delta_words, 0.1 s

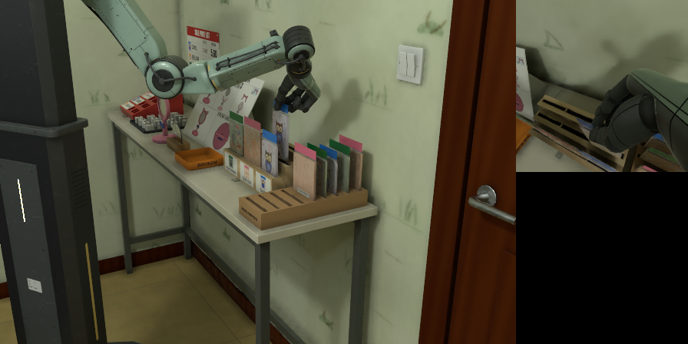R 70 372 1597, -50 78 38, 78 21 59, 0, tips 21 40 149, 28 53 140, 6 54 138, -13 49 80. Base. Camera 1472, 0 34 94, 100 1 0

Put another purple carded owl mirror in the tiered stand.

R right 4 down 3 away 1 tipnear 1t503524491i498491495m500492495r500500500
